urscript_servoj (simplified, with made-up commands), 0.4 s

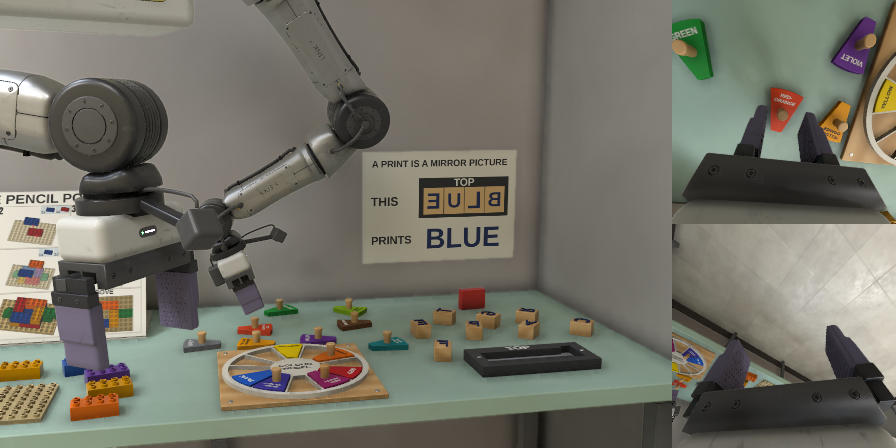R joints 50 21 -72 74 -125 78 22, 550 -104 233, 2 6 -100, 45 -89 -5, 94. L joints 4 44 -119 100 -16 -82 7, -75 310 61, 15 35 -92, 92 -39 0, 40. Torso joints 601. Base. Camera 1134 -282 413, -83 54 -15, 54 84 -1
right: servoj([0.8692, 0.3687, -1.2585, 1.2907, -2.1764, 1.3562, 0.3919])
right: rq_move(0)
left: servoj([0.0671, 0.7632, -2.0763, 1.7451, -0.2733, -1.4350, 0.1271])
left: rq_move(146)
set_torso([0.601])
set_base([0.000, 0.000, 0.0000])

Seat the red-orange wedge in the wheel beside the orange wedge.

left: servoj([0.0645, 0.7525, -2.0701, 1.6996, -0.2700, -1.3997, 0.1328])
left: rq_move(184)
set_base([0.000, 0.000, -0.0003])
